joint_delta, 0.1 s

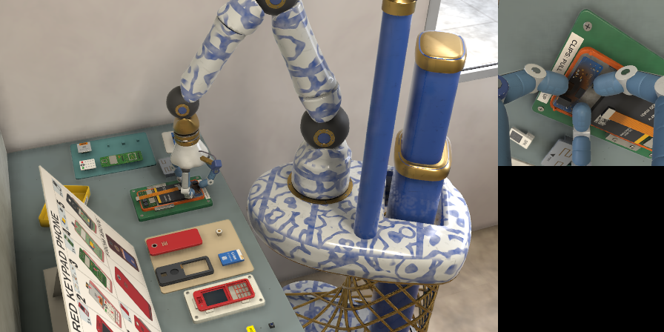R joints -5 15 7 133 -4 35 -16, 365 58 17, -5 -2 -100, 85 52 -5, 26, tips 0 -21 133, 18 11 133, -18 11 133. Torso joints 449. Base. Camera -25 1240 1000, 17 -79 -59, -98 -21 0

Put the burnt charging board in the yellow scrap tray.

R500502500500500498500499t500499500i499499500m500499500 B500500500
